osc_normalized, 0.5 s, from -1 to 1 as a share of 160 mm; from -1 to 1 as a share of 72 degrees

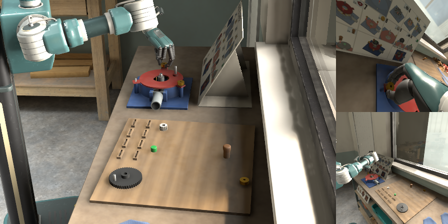R 516 91 77, -1 -1 -100, 64 -77 0, 17, tips 12 29 124, 24 61 125, 6 62 125, -10 43 56, -22 42 51. Base. Camera 152 -1812 906, 17 86 -47, 98 -21 -3

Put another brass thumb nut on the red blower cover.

[0.002, -0.005, 0.001, -0.006, 0.001, -0.446, 0.60, -0.028, -0.109, 0.026, 0.012, 0.055, 0.018, 0.005, 0.049, 0.019, 0.000, 0.000, 0.000, 0.000, 0.000, 0.000, 0.000, 0.000, 0.000]
